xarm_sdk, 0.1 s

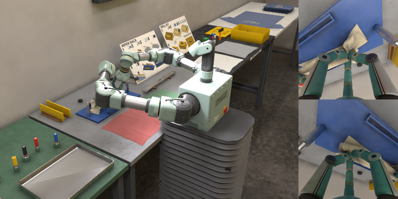R 627 -29 889, 31 1 -95, -1 100 1, 6, tips 0 2 144, 12 10 144, -11 11 144. L 626 157 887, 31 1 -95, 0 100 1, 3, tips 0 8 144, 9 -6 143, -8 -6 142. Base. Camera -584 1399 1822, 50 -73 -48, -82 -57 0
right.set_servo_cartesian([626.7, -28.8, 888.7, 179.6, 18.1, -179.7])
right.set_gripper_position(34)
right.move_thumb(0.0, 1.5, 144.1)
right.move_index(11.7, 9.9, 143.9)
right.move_middle(-11.0, 11.1, 144.4)
left.set_servo_cartesian([625.8, 157.2, 887.3, 179.7, 18.3, -179.9])
left.set_gripper_position(18)
left.move_thumb(0.0, 7.7, 143.8)
left.move_index(8.7, -6.4, 143.1)
left.move_middle(-8.0, -5.8, 142.4)
base.move(0.0, 0.0, 0.0)

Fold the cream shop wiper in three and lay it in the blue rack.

right.set_servo_cartesian([608.6, -32.1, 869.7, 179.8, 17.8, -179.8])
right.set_gripper_position(72)
right.move_thumb(0.0, 19.4, 131.6)
right.move_index(-9.1, -5.0, 128.8)
right.move_middle(10.9, -6.0, 127.4)
left.set_servo_cartesian([607.8, 156.1, 870.4, 179.8, 17.9, -179.6])
left.set_gripper_position(45)
left.move_thumb(0.0, -8.8, 133.5)
left.move_index(-12.1, 7.0, 127.7)
left.move_middle(10.4, 5.8, 128.5)
